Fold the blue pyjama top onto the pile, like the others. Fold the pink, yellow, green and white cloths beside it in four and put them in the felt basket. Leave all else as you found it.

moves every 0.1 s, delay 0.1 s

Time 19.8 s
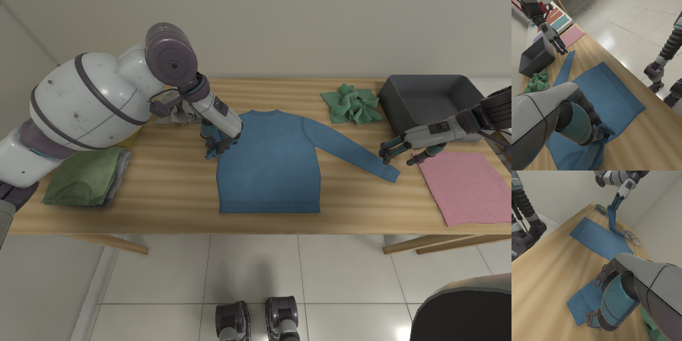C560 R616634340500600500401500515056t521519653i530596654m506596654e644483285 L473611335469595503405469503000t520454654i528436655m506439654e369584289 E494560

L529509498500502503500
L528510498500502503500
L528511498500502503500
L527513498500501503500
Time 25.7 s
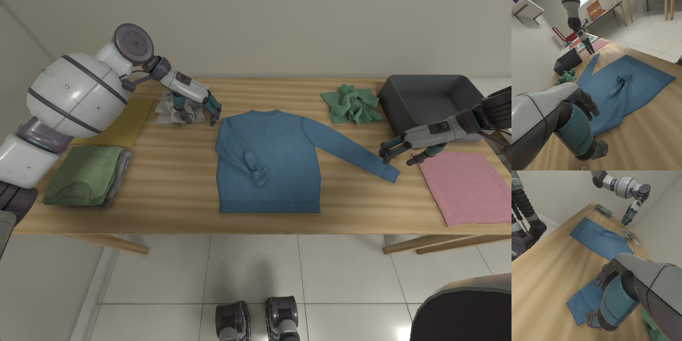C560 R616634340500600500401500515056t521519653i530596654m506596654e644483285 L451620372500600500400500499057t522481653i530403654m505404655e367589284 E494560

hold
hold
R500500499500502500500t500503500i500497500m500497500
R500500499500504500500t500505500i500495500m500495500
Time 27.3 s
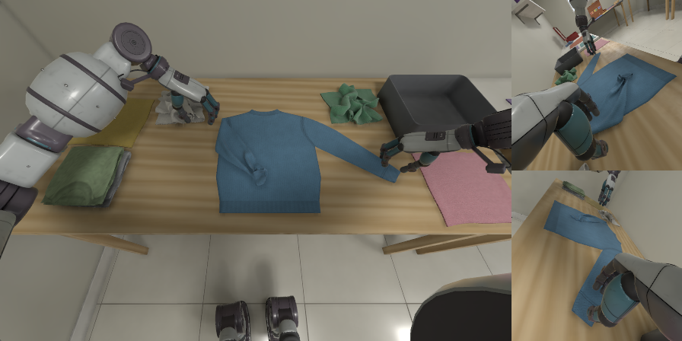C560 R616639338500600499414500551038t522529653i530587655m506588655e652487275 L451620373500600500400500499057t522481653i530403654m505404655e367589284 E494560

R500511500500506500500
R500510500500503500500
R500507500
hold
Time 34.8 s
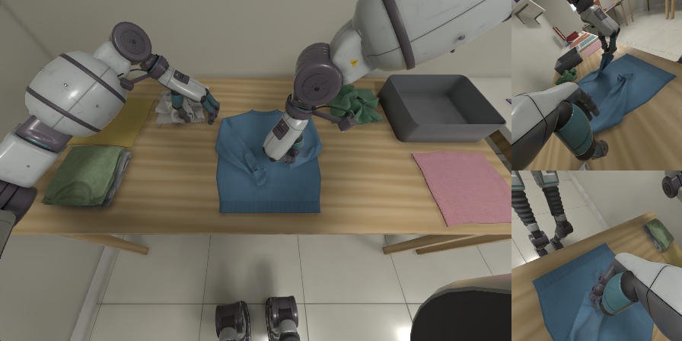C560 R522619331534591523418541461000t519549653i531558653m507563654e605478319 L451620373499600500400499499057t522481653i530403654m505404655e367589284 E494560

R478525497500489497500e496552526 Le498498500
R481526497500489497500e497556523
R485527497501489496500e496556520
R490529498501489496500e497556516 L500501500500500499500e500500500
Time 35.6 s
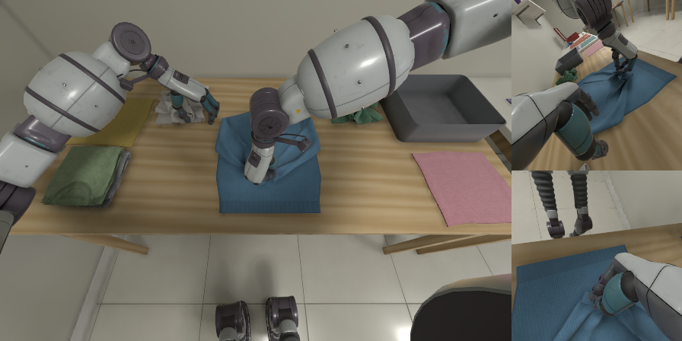C560 R511640330536587534437550440000t519549653i531558653m507563654e601520335 L451620373500600500400500499057t522481653i530403654m505404655e367588284 E494560

hold
hold
hold
hold
hold
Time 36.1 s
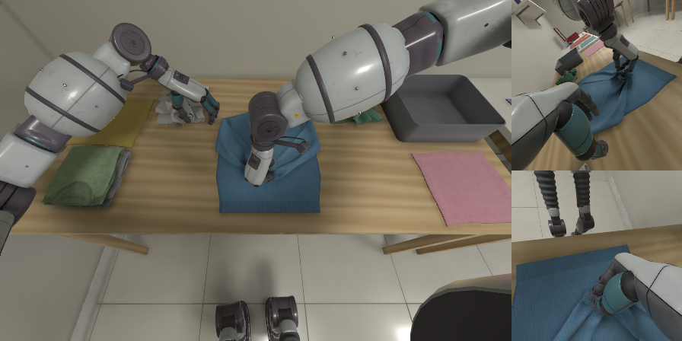C560 R511641330536586535438550440000t519549653i531558653m507563654e601524336 L451620373500600500400500499057t522481653i530403654m505404655e367588284 E494560

R499500499497500503500t505525490i498487494m500494497
R499500498495500505500t504507496i499503500m499506500
R499501499494500506500t502485500i499523502m499516500
R499500499494500506500t502476501i499532501m500522501
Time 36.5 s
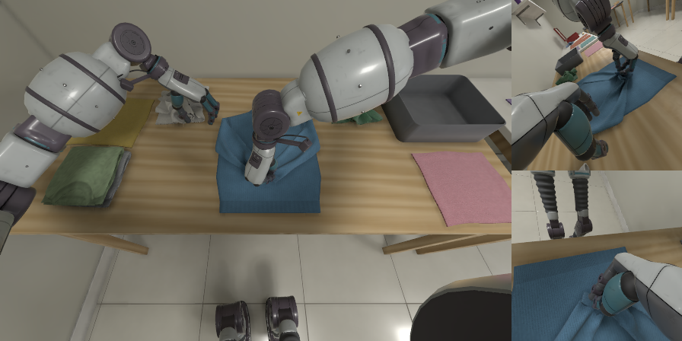C560 R510641329532589531436545437000t519550652i531560654m506567654e603525335 L451620373500600500400500499057t522481653i530403654m505404655e367588284 E494560

R499500499494500506500t502477502i500524501m500518500
R499500498494500506500t500485501i499515500m500514501
R498501498494500506500t500494500m500507500
R499501499494500506500
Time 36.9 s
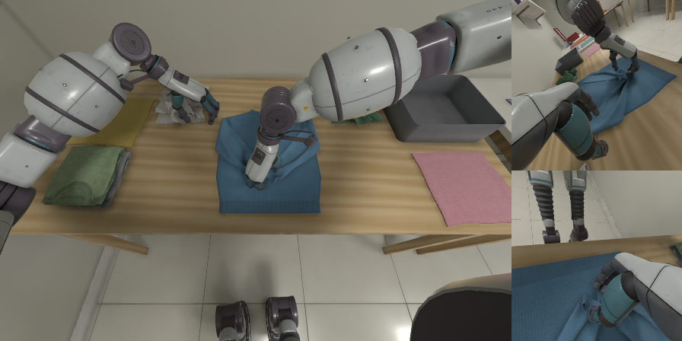C560 R509641328524594523433533434042t521526654i530589655m506589654e609528332 L451620373500600500400500499057t522481653i530403654m505404655e367588284 E494560

R499501499494500506500
R498501498494500506500
R499500498494500506500
R499500499494500507500e508505495
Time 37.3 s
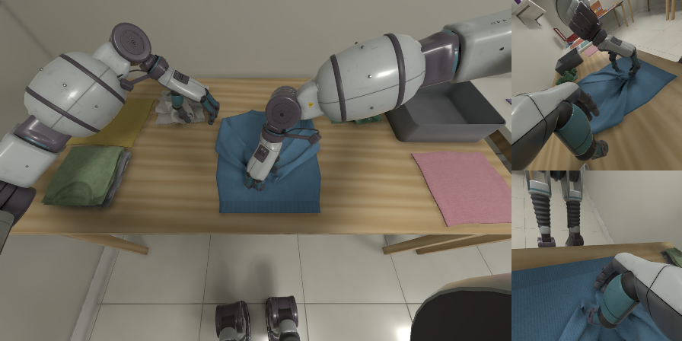C560 R508642327516598514430521431046t521525653i530591655m506591654e614532330 L451620373500600500400500499057t522481653i530403654m505404655e367588284 E494560

R499501499494500507500
R498501499495500506500e505503497
hold
R499500500499500501500
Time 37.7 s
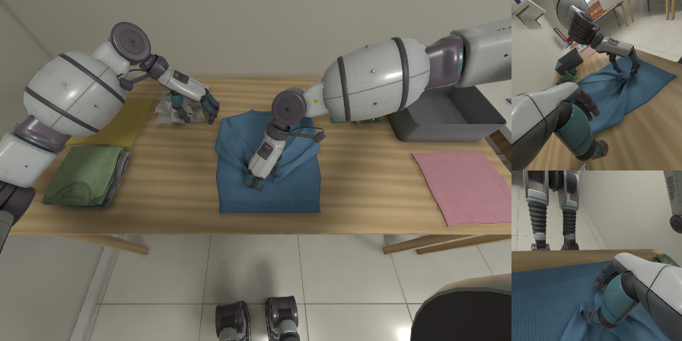C560 R507641326507600507429509430046t521525653i530591655m506591654e617534328 L451620373500600500400500499057t522481653i530403654m505404655e367588284 E494560

hold
hold
R501500500499501501500e501498499
R501500500498501503500e502499498
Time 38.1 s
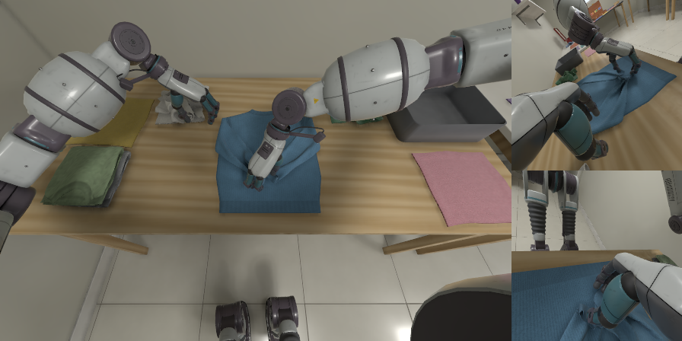C560 R507642326506600506429509430046t521525653i530591655m506591654e617534328 L451620373500600500400500499057t522481653i530403654m505404655e367588284 E494560

R500501500496501504500e503501498
R500502499494502505500e505505497
R499502499494503506500
R498501499494503506500e508507495
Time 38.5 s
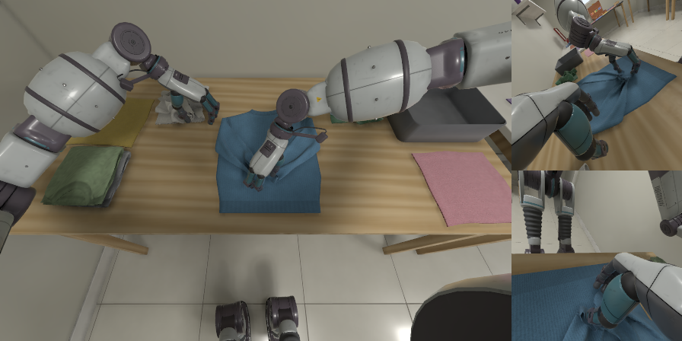C560 R507642325500600499427500432046t521525653i530591655m506591654e619534327 L451620373500600500400500499057t522481653i530403654m505404655e367588284 E494560

R498501498494502506500e504505497
R496501497495503506500
R493502493496505504500e500499500
R491500491498506502500e494488504
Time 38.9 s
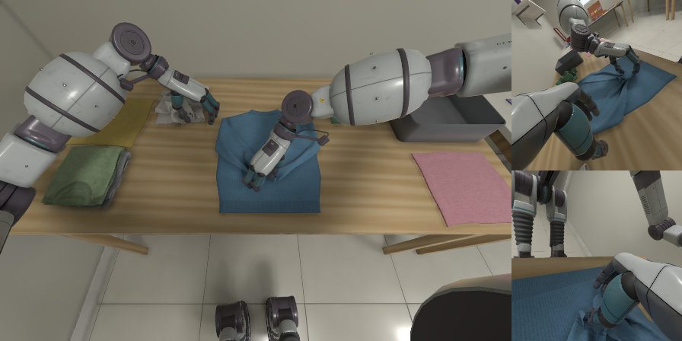C560 R505643324492599491424488436046t521525653i530591655m506591654e621538325 L451620373500600500400500499057t522481653i530403654m505404655e367588284 E494560

R487499488499507500500
R484500485499508499500
R487499487500509499500
R491497491501508499500
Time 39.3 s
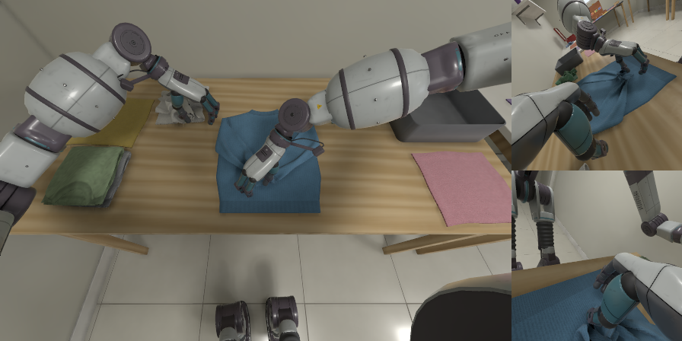C560 R499643319491599490417487445046t521525653i530591655m506591654e618533328 L451620373500600500400500499057t522481653i530403654m505404655e367588284 E494560

R494492494502508498500
R495488494502508497500e494477502
R496484497502507497500e496476500
R498483498502507497500
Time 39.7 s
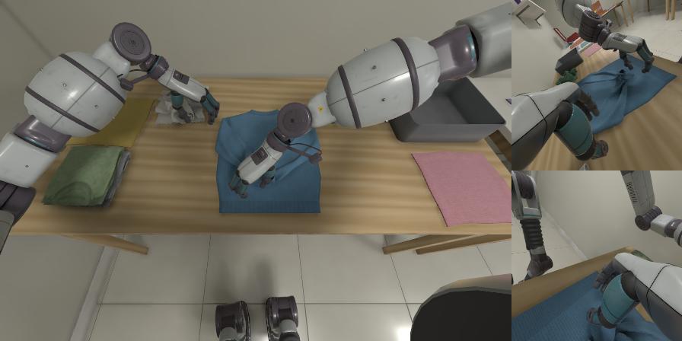C560 R497639316494600494411492455046t521525653i530591655m506591654e615524329 L451620373500600500400500499057t522481653i530403654m505404655e367588284 E494560

R500480500502507497500
R501480500502507497500e497469496
R502477502502507498500e503475492
R504476503502507498500e506477490
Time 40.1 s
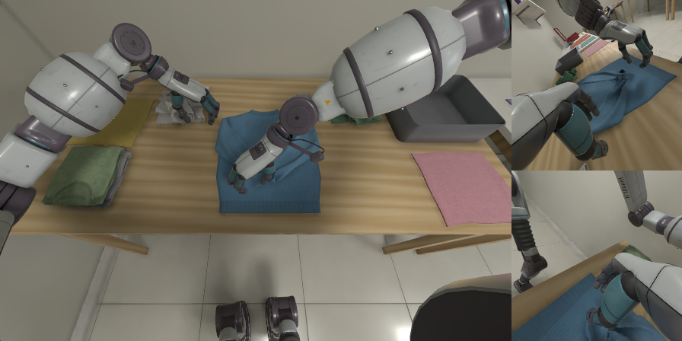C560 R497630316498600497407497465046t521525653i530591655m506591654e612511328 L451620373500600500400500499057t522481653i530403654m505404655e367588284 E494560

R504478505502505498500e506482491
R503484503502504498500e505488493
R502492502e502494496
hold
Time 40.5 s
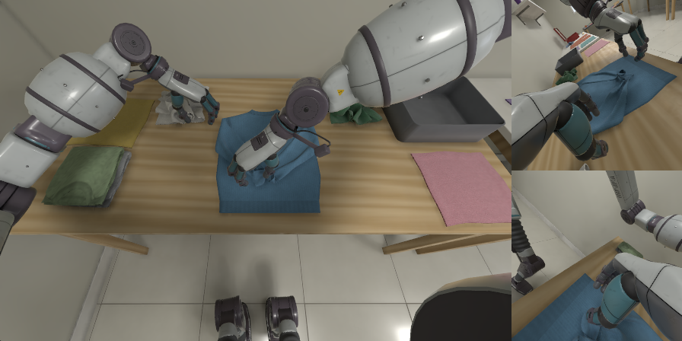C560 R498623318500600500404500472046t521525653i530591655m506591654e614503325 L451620373500600500400500499057t522481653i530403654m505404655e367588284 E494560

hold
hold
B499499500
B492495500
B479488500
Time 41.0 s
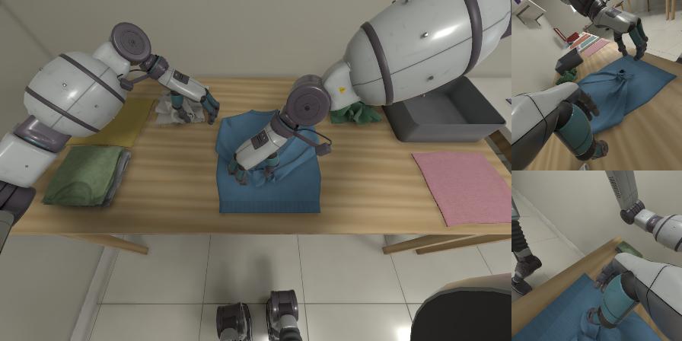C560 R499622318500600500404500472046t521525653i530591655m506591654e615502324 L451620373500600500400500499057t522481653i530403654m505404655e367588284 E494560

B466480500
R503497495 B458474500
R503497495 B456473500
B460476500
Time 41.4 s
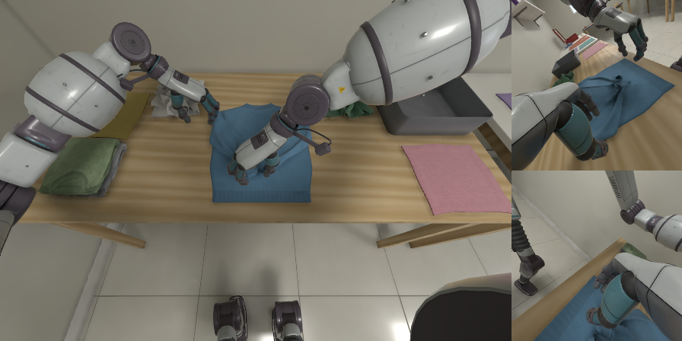C560 R499622318500600500404500472046t521525653i530591655m506591654e615502324 L451620373501600500400501499057t522481653i530403654m505404655e367588284 E494560

B471483500
B487492500
hold
hold
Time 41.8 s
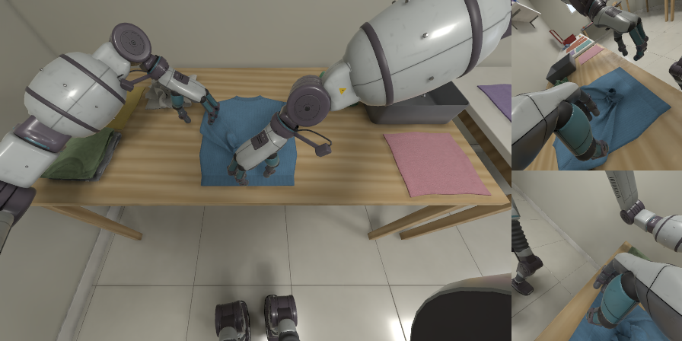C560 R498622318500600501404500472046t521525653i530591655m506591654e614502326 L450619374500600501400500499057t522481653i530403654m505404655e366589286 E494560

hold
hold
hold
hold
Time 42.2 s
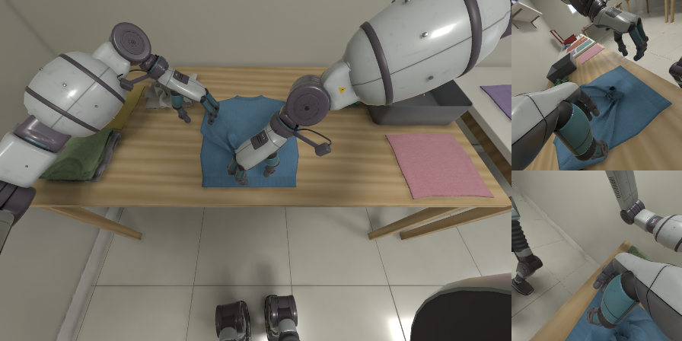C560 R498622317500600500404500472046t521525653i530591655m506591654e615502324 L451620373500600500400500499057t522481653i530403654m505404655e367588284 E494560

hold
hold
hold
hold
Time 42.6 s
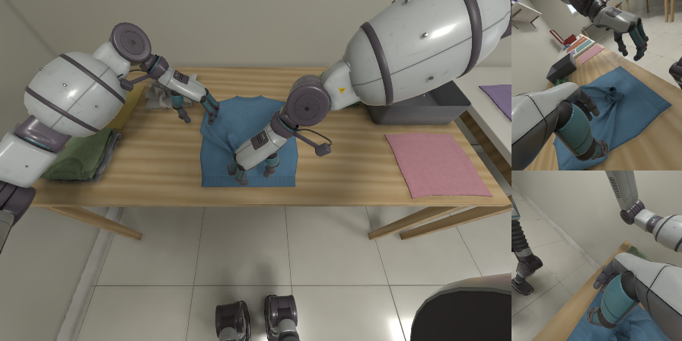C560 R498622318500600500404500472046t521525653i530591655m506591654e615502324 L451620373500600500400500499057t522481653i530403654m505404655e367588284 E494560

hold
R501500500
R502500501500501500500
R503499502500502500500
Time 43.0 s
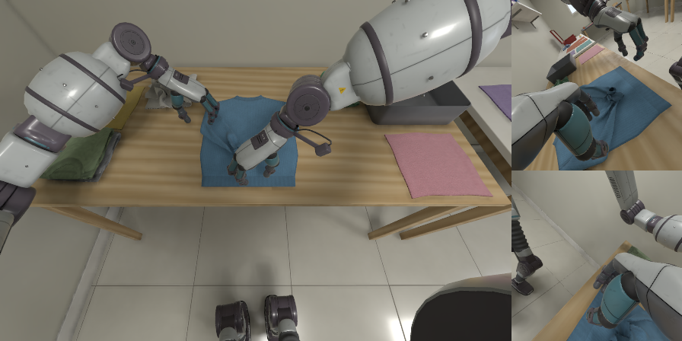C560 R499622318500600500404500472046t521525653i530591655m506591654e615502324 L451620373500600500400500499057t522481653i530403654m505404655e367588284 E494560

R505499503499502500500
R507498504499503500500
R509498505499504500500e506495494
R511497506499505500500
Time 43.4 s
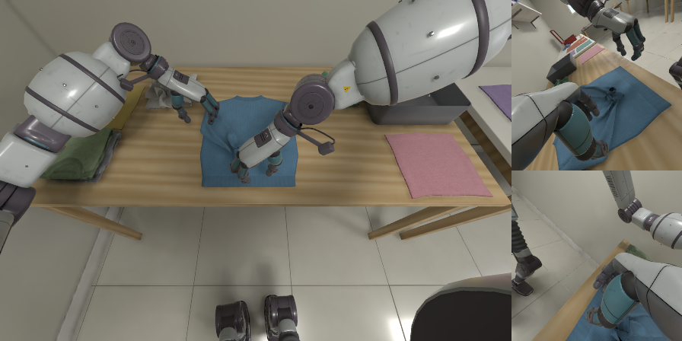C560 R501622319500600499403500475046t521525653i530591655m506591654e617502323 L451620373500600500400500499057t522481653i530403654m505404655e367588284 E494560

R512497507499506500500
R513497506498507500500
R515496507498507501500e512495488
R516495508499508501500e513492486
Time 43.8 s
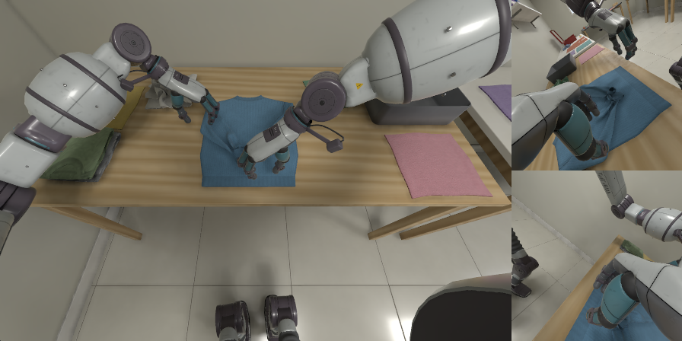C560 R506621321500600497401499483046t521525653i530591655m506591654e622501319 L451620373500600500400500499057t522481653i530403654m505404655e367588284 E494560

R517495508498508501500e515494485
R518495508498509501500e518496483
R519495509498510501500e518496482
R520494508497511501500e518496481
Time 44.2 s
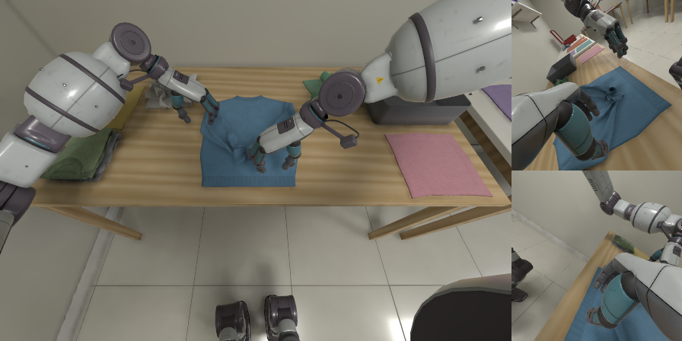C560 R513618325497600495400497496046t521525653i530591655m506591654e629498312 L451620373500600500400500499057t522481653i530403654m505404655e367588284 E494560

R521493508497512502500e518495479
R522493508497512503500e520497477
R522494508496512503500e522501476
R522494508496513504500e521501475
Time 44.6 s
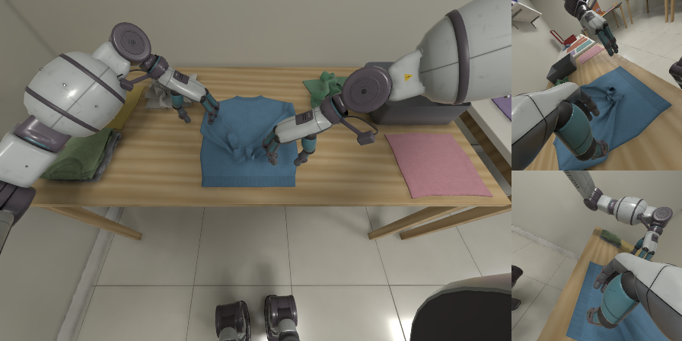C560 R521616328493599491401494513046t521525653i530591655m506591654e638497303 L451620373500600500400500499057t522481653i530403654m505404655e367588284 E494560

R521494507496514505500
R521493506496514505500
R521493505496514505500e521504471
R520493505496515506500e519505471
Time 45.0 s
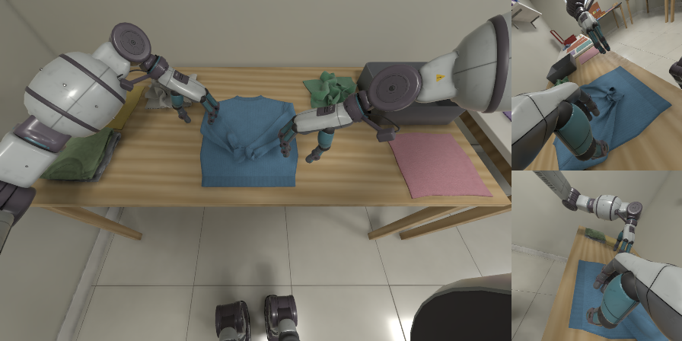C560 R530613331484598487406489533046t521525653i530591655m506591654e648500291 L451620373500600500400500499057t522481653i530403654m505404655e367588284 E494560

R519494505495515508500e520509470
R518495504495515508500e521513469
R517495503495516509500e520516468
R514496502494516510500e519519469
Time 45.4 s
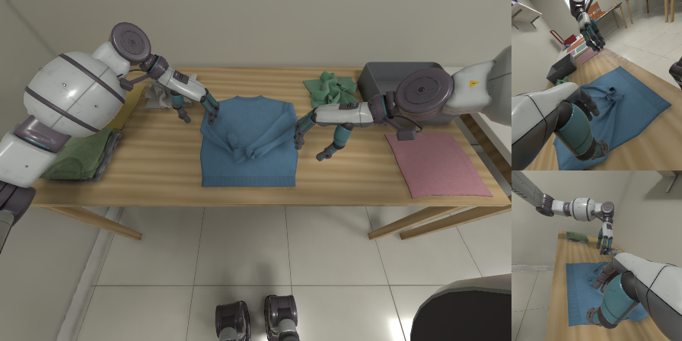C560 R537610333470594485418482554046t521525653i530591655m506591654e658504278 L451620373500600500400500499057t522481653i530403654m505404655e367588284 E494560

R512497502494515511500e517524470
R511497502494515511500e516527469
R508498502493515512500e515528471
R505498501493514513500e513530473
